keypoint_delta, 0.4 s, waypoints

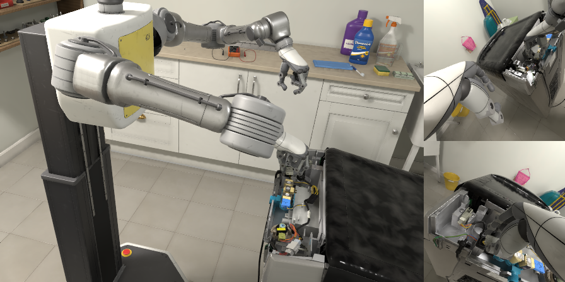R 275 631 908, 8 99 13, 96 -4 -29, 15, tips 15 31 135, 32 60 135, 8 64 137, -11 47 60. L 297 482 1170, 0 100 0, -71 0 70, 16, tips 16 -28 122, 17 -73 124, 7 -47 80, -11 -44 71. Base. Camera 700, 3 51 86, 100 -5 0

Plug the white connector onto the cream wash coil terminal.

R500506498514500499486501507t505537486i491486495m498480490r500499500 L500500500497500504504501498t501500500i500500500m500500500r500500501 B500500500
